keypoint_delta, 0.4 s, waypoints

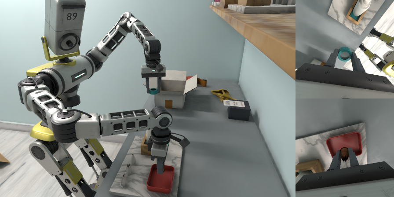R 35 553 615, 0 100 0, -22 0 -98, 24. L 19 393 971, 0 100 0, -100 0 -9, 41. Base. Camera 632, -1 41 91, 100 2 0

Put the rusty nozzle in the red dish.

R500505497499500491504500510 L500500500539500504459500496 B500500500
